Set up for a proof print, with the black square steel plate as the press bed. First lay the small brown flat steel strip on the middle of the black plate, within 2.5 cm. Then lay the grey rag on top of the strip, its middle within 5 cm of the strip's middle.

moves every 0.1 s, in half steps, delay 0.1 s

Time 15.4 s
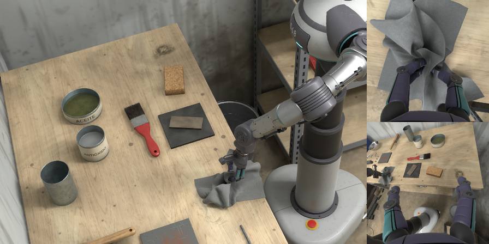C549 R500782628437560451451518585083t500450596i508549597m492549597e546798682 L497854496470594486459500591000t500506593i508496595m492495595e548773492

L500430502499500504500t500484490
L499426506499500506500i500515492m500514493
L496432512497500506500m500514492
L492440515497500504500t500483489i500516491m500515492
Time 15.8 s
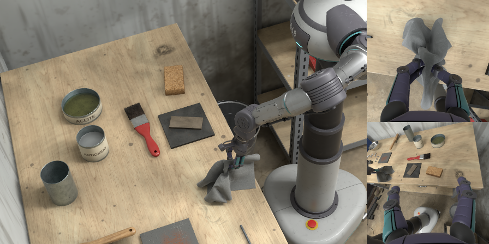C549 R500782628437560451451518585083t500450596i508549597m492549597e546798682 L497839497467593486459500591000t500505593i508496595m492495595e554765491

L489454517497500504500
L489468519497500504500t500482488m500515491
L494482511i500517490m500516491
hold
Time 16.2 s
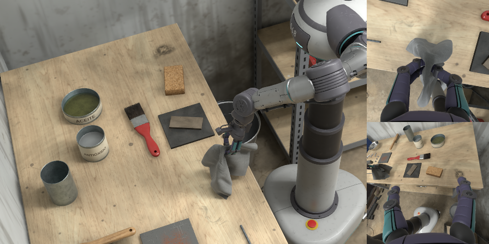C549 R500782628437560451451518585083t500450596i508549597m492549597e546798682 L495828500464592483459500591000t500505593i508497595m492496595e555759493

Lt500481487
Lm500516490
hold
hold
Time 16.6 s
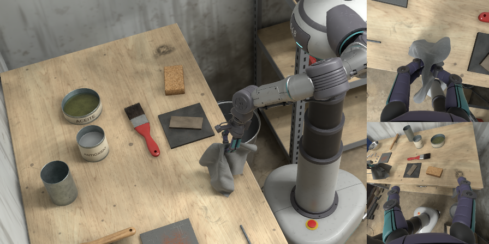C549 R500782628437560451451518585083t500450596i508549597m492549597e546798682 L495828501464592483459500591000t500505593i508497595m492496595e555759493

hold
hold
hold
hold
